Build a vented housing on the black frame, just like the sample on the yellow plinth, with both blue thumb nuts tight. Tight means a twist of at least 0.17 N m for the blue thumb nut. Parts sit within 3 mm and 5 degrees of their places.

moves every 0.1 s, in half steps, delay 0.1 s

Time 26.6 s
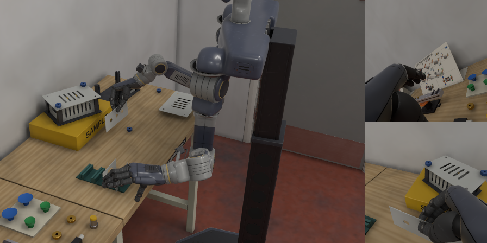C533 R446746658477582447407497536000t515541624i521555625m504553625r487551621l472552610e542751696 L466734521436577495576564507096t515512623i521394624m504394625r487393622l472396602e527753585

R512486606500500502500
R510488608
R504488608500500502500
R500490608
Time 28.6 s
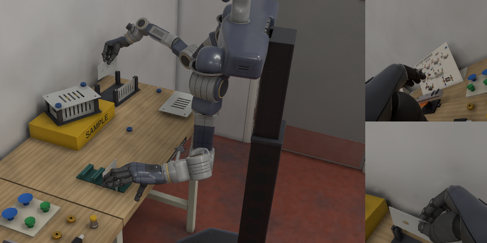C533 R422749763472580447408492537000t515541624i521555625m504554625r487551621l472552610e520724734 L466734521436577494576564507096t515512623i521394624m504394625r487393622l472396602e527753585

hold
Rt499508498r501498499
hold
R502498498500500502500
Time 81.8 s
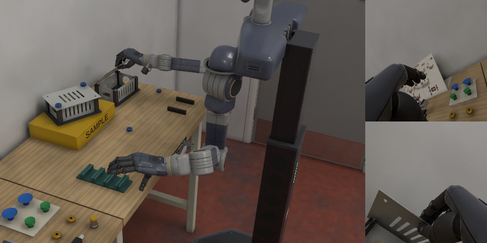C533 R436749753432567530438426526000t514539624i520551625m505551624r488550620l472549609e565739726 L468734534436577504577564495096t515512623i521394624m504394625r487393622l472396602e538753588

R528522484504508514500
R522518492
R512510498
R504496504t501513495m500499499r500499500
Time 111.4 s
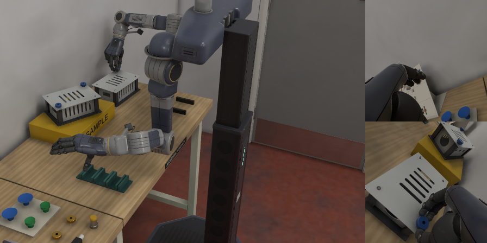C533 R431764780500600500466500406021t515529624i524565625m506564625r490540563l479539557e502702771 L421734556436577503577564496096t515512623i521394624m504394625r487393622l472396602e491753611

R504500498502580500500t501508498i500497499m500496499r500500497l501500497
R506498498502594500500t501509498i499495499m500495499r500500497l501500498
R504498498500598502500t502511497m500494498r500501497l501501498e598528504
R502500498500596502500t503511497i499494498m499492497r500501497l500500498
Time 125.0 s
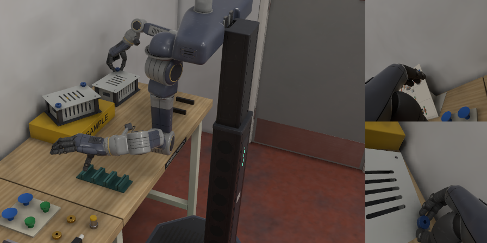C533 R431765780501600501405501470021t514530624i524565625m506566625r490543556l478541551e527724766 L421734556436577503577564496096t515512623i521394624m504394625r487393622l472396602e491754611

R500498500498398502500
R500498500500406502500m500499500
R502496498500428502500i500498499
R502494498500464500500
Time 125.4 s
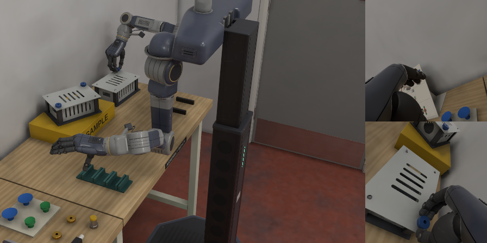C533 R431765781500600500452500412020t514530624i524565625m506565624r490543556l478541551e507711769 L421734556436577503577564496096t515512623i521394624m504394625r487393622l472396602e491754611

hold
Rt500501499i499500500
hold
Rt501505499m500499500r500497510l501498508
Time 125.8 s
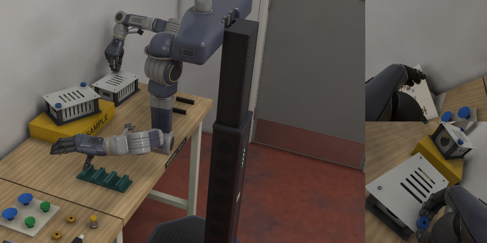C533 R431764780500600500467500406020t514529624i524564625m506565625r490543556l478541551e501708768 L421734556436577503577564496096t515512623i521394624m504394625r487393622l472396602e491754611

R502500498500502500500t501510498i500497499m500496499r500498507l501498506
R502500498500520500500t501511497i500496499r500500502l501500502e528510508
R504500498502556500500m500496498r500500497l501501498
R504500498500584500500i499496499m500496498r500500497
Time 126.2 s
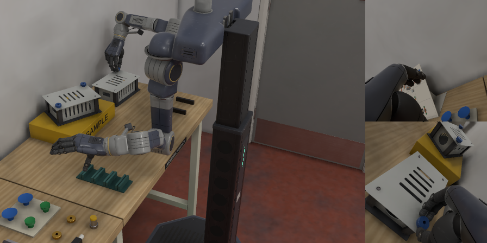C533 R431764780500600500464500407018t515531624i523564624m506565625r490540563l479539557e503709769 L421734556436577503577564496096t515512623i521394624m504394625r487393622l472396602e491754611

R504500498500600502500t502510497i499495499m500495498r500500497l500500498
R502500498500606500500t502512497m500494498l500500498e590558481
R502500496500602500500t502513497i499493499m500493498r500501497e565556467
R500500496500598502500i499493498l500501498e541560455
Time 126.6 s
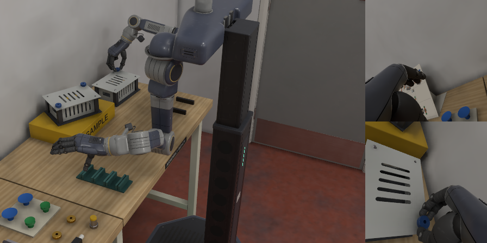C533 R431764780501600500410501456017t514532623i523564625m506565624r490541558l479540553e524722768 L421734556436577503576564496096t515512623i521394624m504394625r487393622l472396602e491754611

R500500498500598502500t503513496
R500500498500598500500r499501499
R500500498500600498500
R500500498500602498500
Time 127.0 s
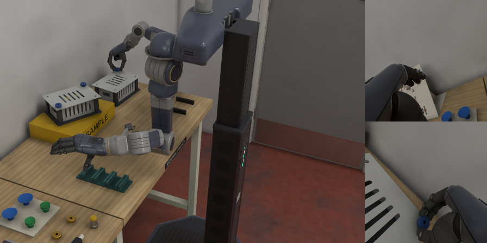C533 R431764780500600500404500529016t514532624i524563625m506564625r490542556l478541551e530733759 L421734556436577503577564496096t515512623i521394624m504394625r487393622l472396602e491754611

R500500498502604500500
R500500500502606500500e430498485
R500500500500608498500
R502500500500608498500r500501499
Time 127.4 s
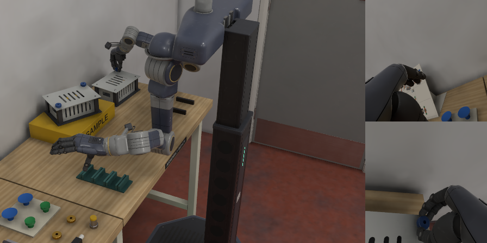C533 R431764780499600500444500583016t514532624i524563625m506564625r490542556l478541551e520736753 L421734556436577503577564496096t515512623i521394624m504394625r487393622l472396602e491754611

R502498500502580498500t501506498i500497499m500497499
Rt499500500i500501500m500501500r500499500
R504500500500478498500t500499500i500502500m500502500r500499500e516498510
R504500500498428498500t501499500
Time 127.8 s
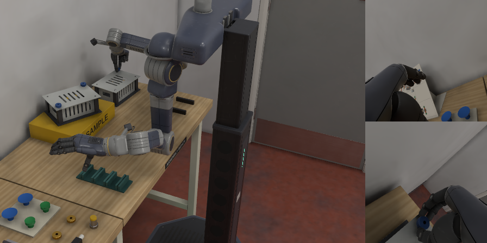C533 R431764780499600500507500600017t514531624i524563624m507564625r490543556l478541551e506733750 L421734556436577503577564496096t515512623i521394624m504394625r487393622l472396602e491753611

R506500500498400498500
R504500500500392500500e584514513
R502500500500392502500m500499500
R502500500500392500500
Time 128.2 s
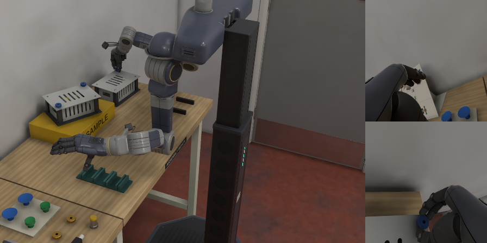C533 R431764780501600500444500583021t515530624i524566625m506566625r490542556l478541551e521736753 L421734556436577504576564496096t515512623i521394624m504394625r487393622l472396602e491753611

R502498500500394500500t499501500
R502498500498398502500
R502498500498400502500
R502498500498400500500
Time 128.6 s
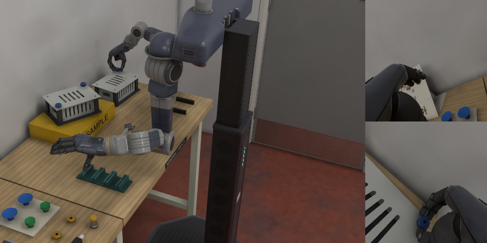C533 R431765780501600501402501518021t514530624i524566625m506566625r490542556l478541551e530732759 L421734556436577504577564496096t515512623i521394624m504394625r487393622l472396602e491753611

R502498500498400500500i500499500
R502498498498398502500i500498500e439440537
R502496500498396502500i500498500
R500496500500400500500m500499500
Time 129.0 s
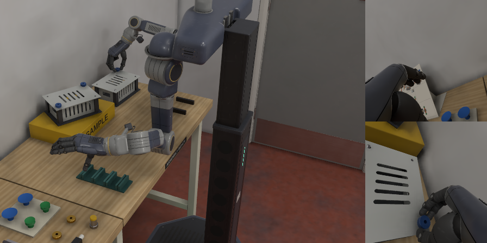C533 R431765780501600501417501445020t514530624i524565625m506566625r490542556l478541551e521721768 L421734556436577503577564496096t515512623i521394624m504394625r487393622l472396602e491753611

R500496498500410500500t501499500i500501500m500500501r500499507l501498506
R500496498498442502500t502505499i499499500m500498499r500499509l501498508
R502498498500482502500t502511497i499496499m500495498r500499506l501499505
R504500500502530500500t502517495i499493498m500493497r500501499l500501499
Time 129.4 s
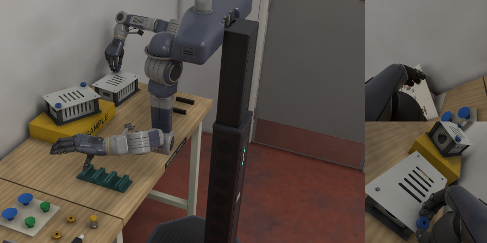C533 R431764780500600500465500406021t515529624i524565625m506566625r490541562l479540556e501708768 L421734556436577503577564496096t515512623i521394624m504394625r487393622l472396602e491753611

R504500498500570498500r500500497l500500497
R504500498500594500500m499494498r500500497l500500498e600562498
R504500498502604500500i499494499r500500497l500501498
R502500496500604500500l501501498
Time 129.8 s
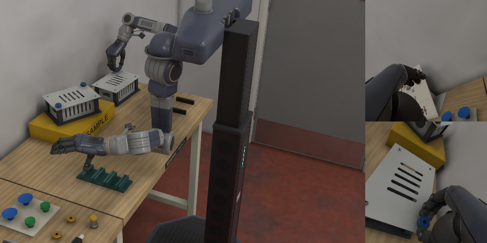C533 R431765780501600500429501430017t514532623i524564624m506564624r490541561l479540555e516717769 L421734556436577503576564496096t515512623i521394624m504394625r487393622l472396602e491753611

R502500498500602502500m500493498r500501497l501501498
R500498498502600502500l500501498e544540469
R500498498502598500500
R500500498500598500500i499493498r500501498l500501498
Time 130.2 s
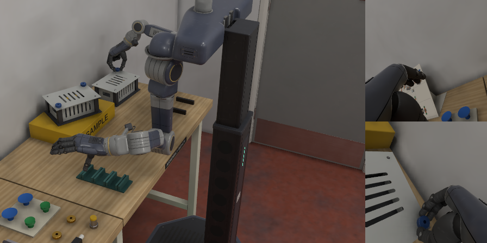C533 R431765780501600500400501500016t515532624i524564625m506564625r490542558l479541553e530728763 L421734556436577503577564496096t515512623i521394624m504394625r487393622l472396602e491753611

R500500498500600500500
R500498498502602500500
R500500498502606498500e438506483
R500500500502608498500
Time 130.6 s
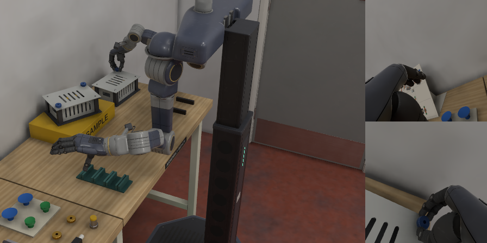C533 R431765780500600499421501561016t515532624i524564625m506564625r490542556l478542551e526735755 L421734556436577503577564496096t515512623i521394624m504394625r487393622l472396602e491753611

R500498500502608498500
R502498500502600498500t502510497i499496498m500495498e408476489
R502498500502562498500t501504499i500499499m500498499
R502498500500512498500t500499500i500501500m500501500
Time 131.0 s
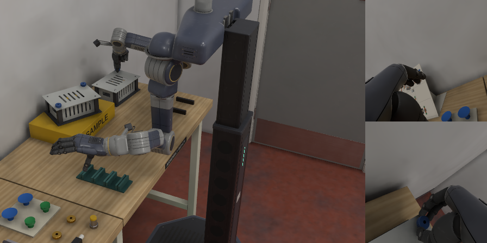C533 R431765780499600500498500600017t515532624i524564625m506564625r490542556l478542551e508733752 L421734556436577503577564496096t515512623i521394624m504394625r487393622l472396602e491753611

R504498500500456500500t500498500i500502501m500502500
R504500500500414500500t500499500e576518513
R504500500500396500500
R504500500500392500500
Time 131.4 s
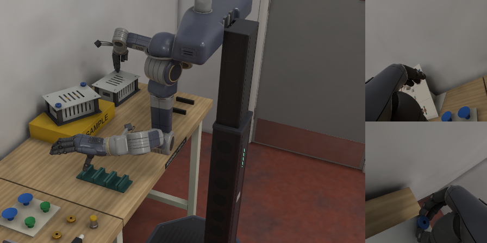C533 R431765780500600500474500597021t515529624i524566625m506566625r490542556l478542551e515734754 L421734556436577504577564496096t515512623i521394624m504394625r487393622l472396602e491753611

R502500500500394500500m500499500e568496519
R502498500500396500500
R502498500500398500500
R502498500498400502500
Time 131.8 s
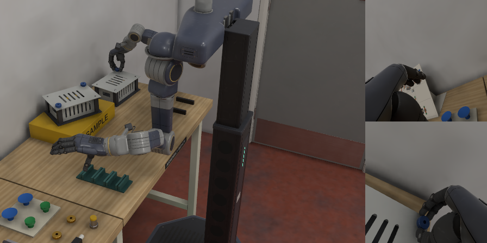C533 R431765780501600500412501548021t515530624i524566626m506566625r490542556l478542551e529733758 L421734556436577504577564496096t515512623i521394624m504394625r487393622l472396602e491753611

R504498502498402502500
R502498502498402500500
R500498500498400500500
R500498498498396500500i500498499
